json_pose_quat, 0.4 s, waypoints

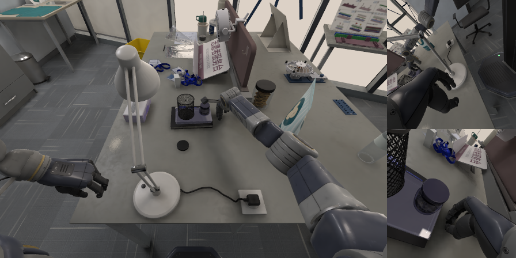R 747 -136 15, 0 0 -100, 100 -5 0, 7, tips 15 33 124, 24 55 125, 7 55 125, -10 40 66, -22 39 60. L 291 287 153, 0 0 -100, -17 98 0, 24, tips 15 -27 124, 23 -66 125, 6 -67 125, -10 -40 66, -21 -39 59. Base. Head 0 48. Camera 112 1 621, 67 0 -74, 0 -100 0
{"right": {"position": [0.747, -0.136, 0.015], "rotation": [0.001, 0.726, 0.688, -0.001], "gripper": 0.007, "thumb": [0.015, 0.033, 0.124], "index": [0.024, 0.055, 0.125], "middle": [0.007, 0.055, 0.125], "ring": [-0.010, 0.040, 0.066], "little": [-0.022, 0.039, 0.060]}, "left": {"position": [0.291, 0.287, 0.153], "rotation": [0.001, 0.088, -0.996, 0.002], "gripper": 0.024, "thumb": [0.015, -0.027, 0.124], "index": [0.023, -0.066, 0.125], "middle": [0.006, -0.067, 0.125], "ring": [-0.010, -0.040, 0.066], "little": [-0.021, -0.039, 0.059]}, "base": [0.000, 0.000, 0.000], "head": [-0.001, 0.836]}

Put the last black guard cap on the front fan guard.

{"right": {"position": [0.745, -0.136, 0.032], "gripper": 0.000, "thumb": [0.016, 0.045, 0.121], "index": [0.023, 0.048, 0.123], "middle": [0.005, 0.049, 0.123], "ring": [-0.010, 0.040, 0.061], "little": [-0.020, 0.039, 0.054]}, "left": {"gripper": 0.025, "thumb": [0.015, -0.026, 0.124], "index": [0.023, -0.067, 0.126]}, "head": [-0.003, 0.836]}
